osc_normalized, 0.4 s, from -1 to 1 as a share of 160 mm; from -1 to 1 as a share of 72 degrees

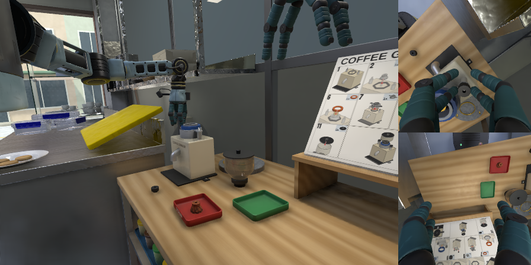R 564 -78 389, 0 0 -100, 0 100 0, 112, tips 19 -66 131, 19 66 131, -19 66 131, -19 -66 131. L 503 508 204, -7 4 -100, 50 86 0, 19, tips 19 18 130, 19 -18 130, -19 -19 130, -19 18 130. Base. Camera 256 -387 324, 35 92 -18, 93 -36 -6

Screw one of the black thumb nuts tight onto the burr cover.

[0.000, 0.000, 0.000, 0.000, 0.000, 0.000, -1.00, 0.000, 0.000, 0.000, 0.000, 0.000, 0.000, 0.000, 0.000, 0.000, 0.000, 0.000, 0.000, 0.031, 0.033, 0.004, -0.002, 0.001, -0.294, 0.98, 0.000, -0.013, 0.001, 0.000, 0.004, 0.004, 0.000, -0.008, 0.007, 0.000, 0.009, 0.006, 0.000, 0.000, 0.000]
